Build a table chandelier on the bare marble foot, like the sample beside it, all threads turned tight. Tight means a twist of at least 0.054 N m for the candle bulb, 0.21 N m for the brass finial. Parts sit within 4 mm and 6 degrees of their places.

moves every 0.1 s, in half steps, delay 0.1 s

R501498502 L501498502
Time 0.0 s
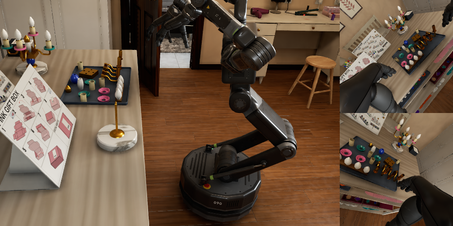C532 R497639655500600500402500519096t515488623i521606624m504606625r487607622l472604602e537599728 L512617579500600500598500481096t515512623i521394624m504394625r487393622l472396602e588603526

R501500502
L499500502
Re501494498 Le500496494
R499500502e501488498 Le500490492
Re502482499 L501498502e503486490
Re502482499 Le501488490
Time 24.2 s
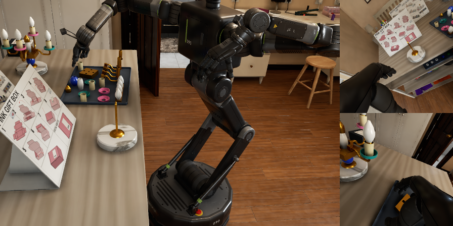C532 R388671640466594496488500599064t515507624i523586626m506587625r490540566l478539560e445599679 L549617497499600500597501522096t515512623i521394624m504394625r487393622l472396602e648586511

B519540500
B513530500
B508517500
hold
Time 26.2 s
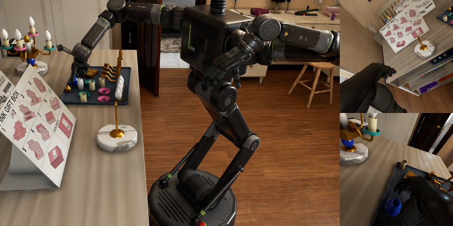C532 R389687627466594500502500600064t515507624i523586626m506587625r490540566l478539560e444607658 L550617483499600500597501522096t515512623i521394624m504394625r487393622l472396602e650586496

R500516500
hold
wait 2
Rt500506500i500495500m500494500
Rt500512500i500489500m500489500
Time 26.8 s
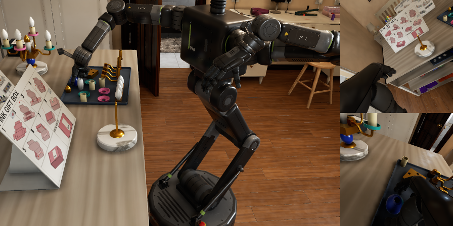C532 R390689627466594500502500600064t515508624i523586626m506586625r490540566l478539560e444608657 L550617483499600500597501522096t515512623i521394624m504394625r487393622l472396602e650586496

Rt500512500i500488500m500488500
Rt500511500i500488500m500488500
Rt500501500i500499500m500499500
Rt500507499i500497499m500497499r500500498l501500498
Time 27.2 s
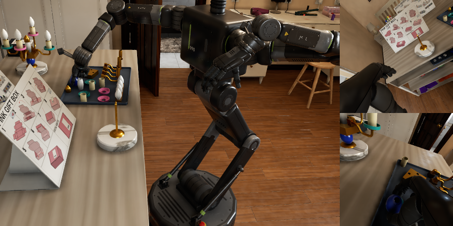C532 R390689627466594500502500600038t515520625i524573626m506573626r490540566l478539560e444608657 L550617483499600500597501522096t515512623i521394624m504394625r487393622l472396602e650586496

Rt501515496i499494498m500495497r500500497
Rt502519495i499491498m500491497l501500497
R498490499r500500497
R498474499t501519495i499489498m500489497r500500497l501500497
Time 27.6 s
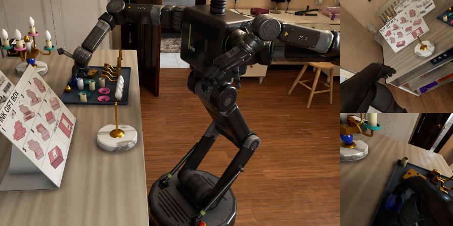C532 R389689627466594500502500600035t516523624i523573625m506573625r490540563l479539557e444607657 L550617484499600500597501522096t515512623i521394624m504394625r487393622l472396602e650586496

R502452494t501518496r500500497
R506430487500496500500r500500497l500500498
R517418474501490498500t501519495r500501497l500500498
R530416455501480498500
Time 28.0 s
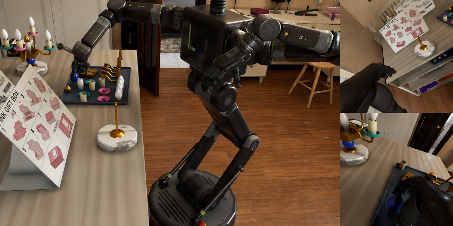C532 R390679626466594500500500600035t516522624i524571625m506572625r490540560l479540554e445603660 L550617484500600500597501522096t515512623i521394624m504394625r487393622l472396602e650586496

R542422436500474500500r500501498l500501498e503464499
R548432423500470500500e498462487
R550442418500468500500
R553450414500466500500r500501499l500501499
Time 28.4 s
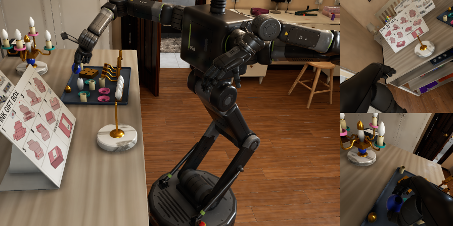C532 R399664613466594493482500598035t516522624i524571625m506572625r490541558l479540552e445596659 L550617484499600500597501522096t515512623i521394624m504394625r487393622l472396602e650585496

R554454413500464500500
R556458413501464498500
R556462413501464498500t500520495r499501499l500501499e492474460
R557462409500464500500e492472453
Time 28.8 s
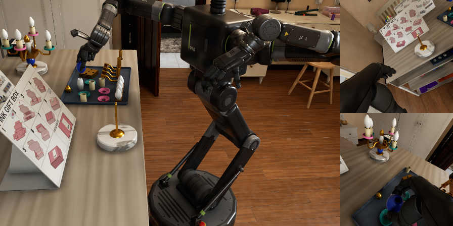C532 R410655595469594486459500591035t516522624i524571625m506572625r490542557l478541552e443592652 L550617483500600500597501522096t515512623i521394624m504394625r487393622l472396602e650585496

R557466409500462500500e493476443
R557468409500462500500e495476446
R557470409498462499500e498476442
R557472409499462497500
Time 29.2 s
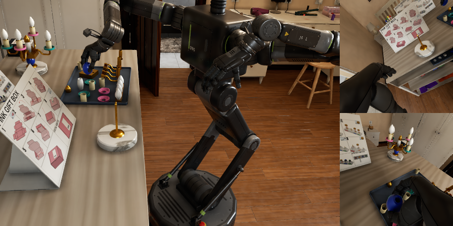C532 R422648577473594479437500577035t515522624i524571625m506572625r490543556l478542551e442587641 L550617483499600500597501522096t515512623i521394624m504394625r487393622l472396602e650586496

R558474407501462498500
R556476407500462500500
R556478407498462499500e505484432
R557478409498462499500e509482435
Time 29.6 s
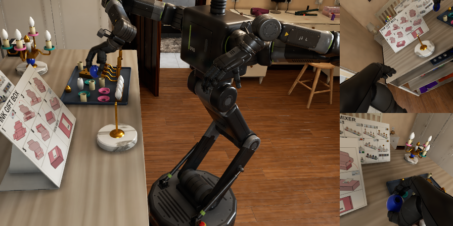C532 R434644558480594473419500558035t515522624i524571625m506572625r490543556l478542551e442584628 L550617483499600500597501522096t515512623i521394624m504394625r487393622l472396602e650586496

R558478407498462499500e514478433
R558482407500462500500
R558482407500462500500
R558482407500462500500
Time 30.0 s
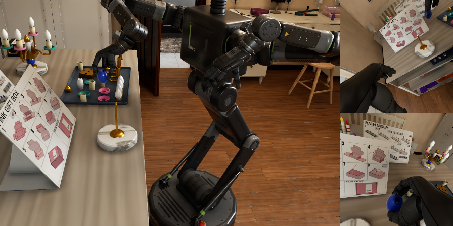C532 R446640539488594469406500535035t515522624i524571625m506572625r490543556l478542551e445581614 L551617483500600500597501522096t515512623i521394624m504394625r487393622l472396602e650586496

R555486411498462499500e520494439
R552488414498464499500e521494444
R545492428498468499500e518500453
R533498445500478500500e514502463
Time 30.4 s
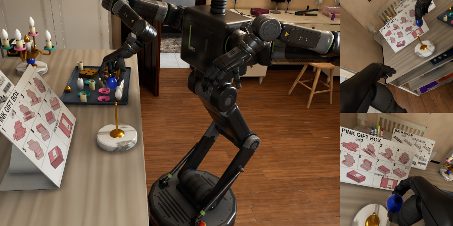C532 R458637521496594467401500511035t515522624i524571625m506572625r490543556l478542551e449580602 L550617483499600500597501522096t515512623i521394624m504394625r487393622l472396602e650586496

R519502468498486499500
R509502486
hold
hold
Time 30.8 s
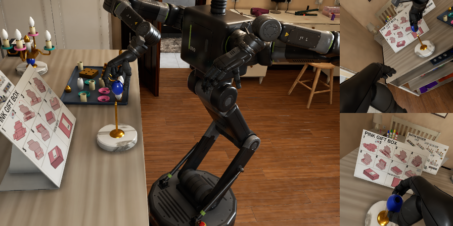C532 R462638515499594466400500502035t515522624i524571625m506572625r490543556l478542551e450581599 L550617483499600500597501522096t515512623i521394624m504394625r487393622l472396602e650586496

hold
hold
hold
R497498503
R496498505t502519495r500501500
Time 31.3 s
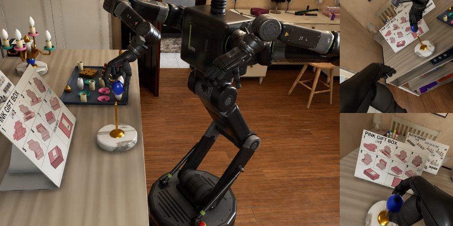C532 R462638515499594466400500502035t515522624i524571625m506572625r490543556l478542551e450581600 L550617483499600500597501522096t515512623i521394624m504394625r487393622l472396602e650586496

hold
hold
hold
R494514498502500501500
R491530495
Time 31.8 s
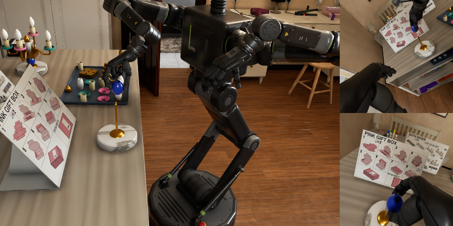C532 R461638515499594466400500502035t515522624i524571625m506572625r490543556l478542551e450581600 L550617483499600500597501522096t515512623i521394624m504394625r487393622l472396602e650586496

R488540492502500501500
R489540494
R492540497
R496540501e501516490
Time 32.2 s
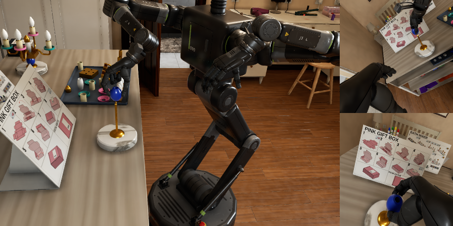C532 R460646513499594467400500502035t515522624i524571625m506572625r490543556l478542551e450586598 L550617483499600500597501522096t515512623i521394624m504394625r487393622l472396602e650586496

R497548501
R499560502
R499570502
R497572501
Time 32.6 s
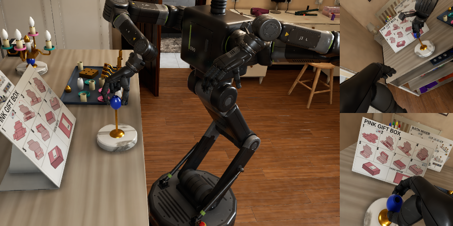C532 R460656514499594467400500502035t515522624i524571625m506572625r490543556l478542551e449592596 L551617483499600500597501522096t515512623i521394624m504394625r487393622l472396602e650586496

R497572501e504538487
R499570502
R499566502499500502500
R499560502e503550492
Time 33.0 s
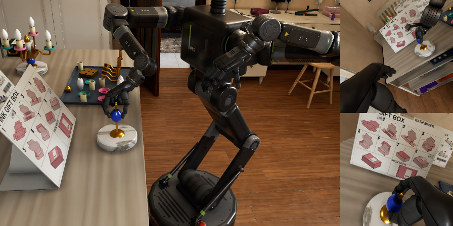C532 R459671513499594467400500502035t515522624i524571625m506572625r490543556l478542551e450600594 L550617483499600500597501522096t515512623i521394624m504394625r487393622l472396602e650586496

R497546501e501548498
R497532501e499540504
R497516501
R499504502500500500500
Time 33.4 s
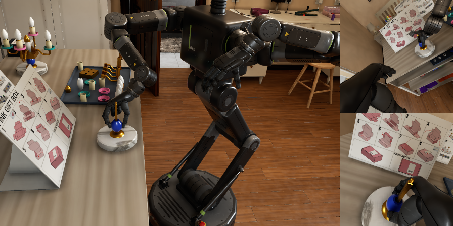C532 R459680514498594467400499502035t515522624i524571625m506572625r490543556l478542551e450608594 L550617483499600500597501522096t515512623i521394624m504394625r487393622l472396602e650585496

hold
hold
Rt500510498i499495499m500495499
Rt499500500i500499500m500499500
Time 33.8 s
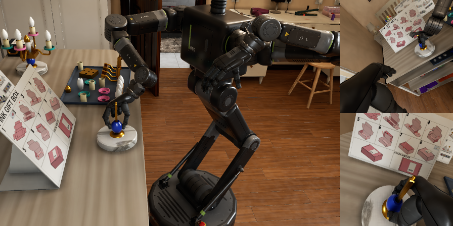C532 R460680514498594467400499502035t515522624i524571625m506572625r490543556l478542551e450608594 L550617483499600500597501522096t515512623i521394624m504394625r487393622l472396602e650585496

R497498501t500499500i500501500m500501500
Rt500499500i500502500m500502500
Rt501499500i500503500m500502500
Rt500498500i500503500m500503500
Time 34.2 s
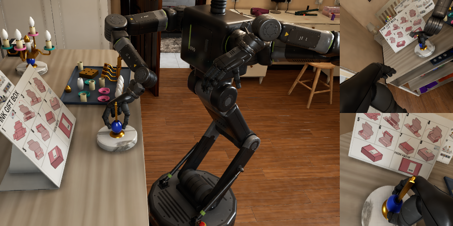C532 R459680513498594467400499502040t515519624i524573625m506574625r490543556l478542551e450608594 L550617483499600500597501522096t515512623i521394624m504394625r487393622l472396602e650585496

Rt500492500i500508500m500508500r500498503l501498502
Rt500487500i500513500m500513500r500499503l500499503
Rt500483500i500517500m500517500r500498506l501498506
Rt500482500i500518500m500518500r500500504l500499504
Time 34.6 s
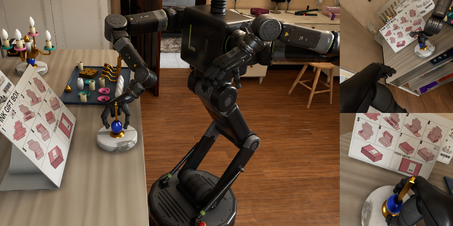C532 R459680513498594467400499502065t515507624i524587625m506587625r490542560l478541554e450608594 L550617483499600500597501522096t515512623i521394624m504394625r487393622l472396602e650585496

Rt500486500i500510500m500513500r500499503
Ri500507500r500500502l500500502
Rr500500502
Rr500500502
Rr500500502l501500501
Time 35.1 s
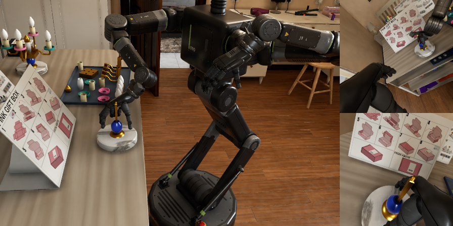C532 R459680513498594467400499502092t515493624i524600625m506600625r490541565l478540558e450608594 L550617483499600500597501522096t515512623i521394624m504394625r487393622l472396602e650585496

Rl501500501
R499492502r500499501
R499482502r500499501l500499501
R493468508500498500500
R484460522500494500500
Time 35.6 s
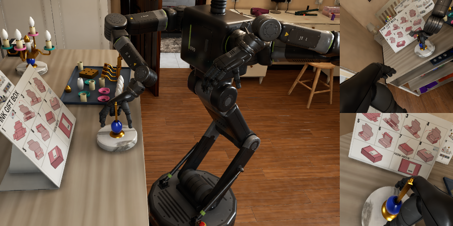C532 R459677514498594467400499502092t515493624i524600625m506600625r490540566l478539559e449607595 L550617483499600500597501522096t515512623i521394624m504394625r487393622l472396602e650585496

R470458547501488498500
R455462572503482499500e462458595
R441468590503476499500e463458620
R438476600502474501500e469466633
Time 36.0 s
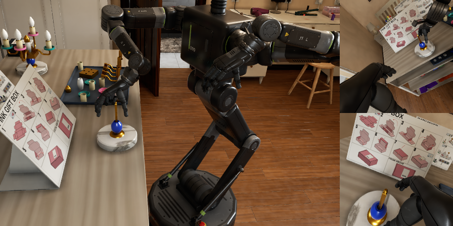C532 R451670526502595468400499490092t515493624i524600625m506600625r490540566l478539560e443599611 L550617483499600500597501522096t515512623i521394624m504394625r487393622l472396602e650586496

R439482602500472500500e480478643
R442488601502472501500e492482645 Le501498503
R441490603503472499500e506486647
R445498604503472499500e519492641 Le498506499
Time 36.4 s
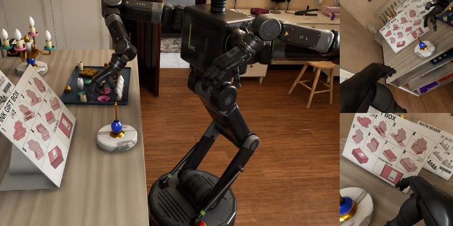C532 R440667546508595470404499471092t515493624i524600625m506600625r490540566l478539560e441595640 L550617483499600500597501522096t515512623i521394624m504394625r487393622l472396602e650586496

R445494604500472500500e530494640
R447494605500472500500e540492629
R448502607502474501500
R449502605502474501500e553516614
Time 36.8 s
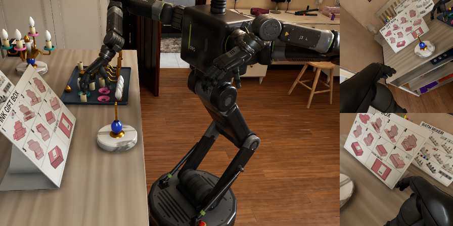C532 R430667567514595473411500454092t515493624i524600625m506600625r490540566l478539560e448595667 L550617483499600500597501522096t515512623i521394624m504394625r487393622l472396602e650585496

R450502606502472501500e558526605
R450504606502472501500e559528591
R452506608502470501500
R454506609504470501500
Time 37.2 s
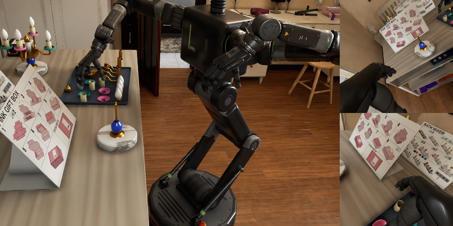C532 R420667589518595476421500438092t515493624i524600625m506600625r490540566l478539560e459600685 L550617484499600500597501522096t515512623i521394624m504394625r487393622l472396602e650585496

R458506608502470501500
R461508607502472501500
R461510607501472503500
R462512608501470503500
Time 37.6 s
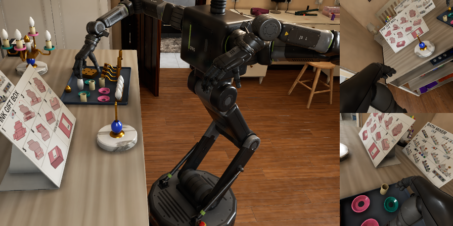C532 R413669611522596481434500425092t515493624i524600625m506600625r490540566l478539560e468603694 L550617484499600500597501522096t515512623i521394624m504394625r487393622l472396602e650585496

R464512608501470503500
R466512609502470501500
R469514608502472501500
R469516608502472501500
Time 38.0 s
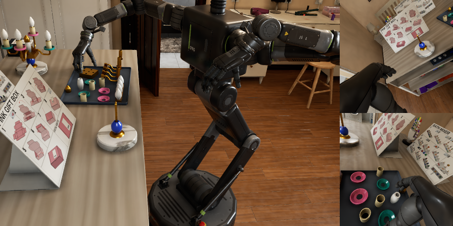C532 R406672633524596486450500413092t515493624i524600625m506600625r490540566l478539560e470605696 L550617484499600500597501522096t515512623i521394624m504394625r487393622l472396602e650585496

R472520604501472503500
R473524601503474503500
R479526584504478501500
R485526558502484501500
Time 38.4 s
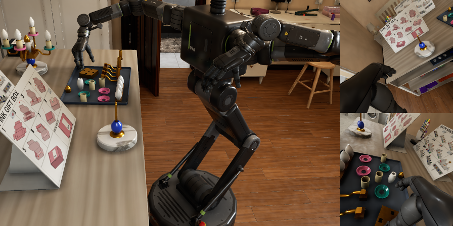C532 R401676654525596491466500406092t515493624i524600625m506600625r490540566l478539560e466606692 L550617484499600500597501522096t515512623i521394624m504394625r487393622l472396602e650585496

R491520533
R496510513502496501500
hold
hold
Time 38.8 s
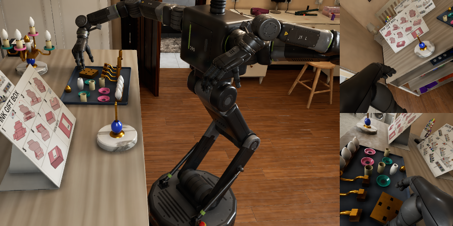C532 R400679658525597492470500405092t515493624i524600625m506600625r490540566l478539560e463607690 L550617484499600500597501522096t515512623i521394624m504394625r487393622l472396602e650585496

hold
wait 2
R499498496
R500498494
hold
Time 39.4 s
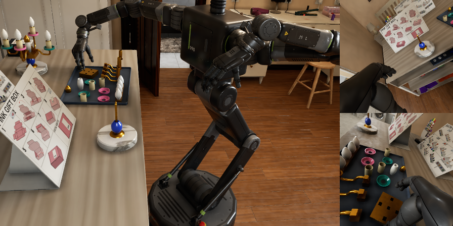C532 R400679658525597493470500405092t515493624i524600625m506600625r490540566l478539560e463606690 L550617484499600500597501522096t515512623i521394624m504394625r487393622l472396602e650585496

hold
hold
R503516499
R506536500
R506550500
